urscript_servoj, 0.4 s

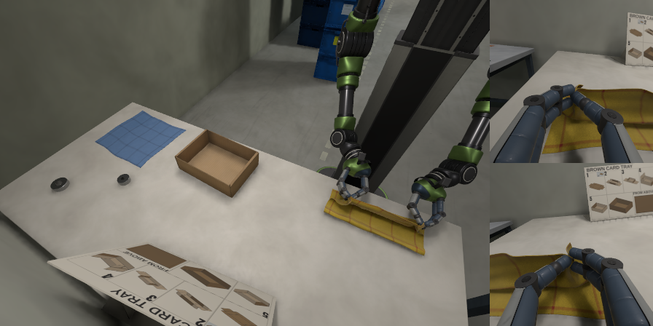R joints -29 -13 60 148 -39 -60, 445 -36 56, 97 13 -19, 13 -99 0, 0, tips 0 -8 144, 12 5 146, -12 5 145. L joints 4 -21 65 126 -50 -48, 417 179 55, 98 10 -19, 10 -99 0, 0, tips 0 7 147, 12 -4 147, -12 -4 148. Torso joints 792. Base. Camera 968 -90 693, -54 -37 -76, -56 83 -2
servoj([-0.5013, -0.2215, 1.0411, 2.5870, -0.6721, -1.0495]) # right
rq_move(255) # right
set_thumb([0.000, -0.008, 0.144]) # right
set_index([0.012, 0.005, 0.146]) # right
set_middle([-0.012, 0.005, 0.145]) # right
servoj([0.0624, -0.3685, 1.1396, 2.2054, -0.8666, -0.8419]) # left
rq_move(255) # left
set_thumb([0.000, 0.007, 0.147]) # left
set_index([0.012, -0.004, 0.147]) # left
set_middle([-0.012, -0.004, 0.148]) # left
set_torso([0.792])
set_base([0.000, 0.000, 0.0000])

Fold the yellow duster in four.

servoj([-0.4640, -0.1907, 0.9999, 2.5657, -0.7069, -1.0533]) # right
set_thumb([0.000, 0.002, 0.139]) # right
set_index([0.012, -0.001, 0.142]) # right
set_middle([-0.012, 0.000, 0.142]) # right
servoj([0.0726, -0.3458, 1.1102, 2.2193, -0.8868, -0.8703]) # left
rq_move(254) # left
set_thumb([0.000, -0.010, 0.139]) # left
set_index([0.012, 0.008, 0.141]) # left
set_middle([-0.012, 0.008, 0.142]) # left
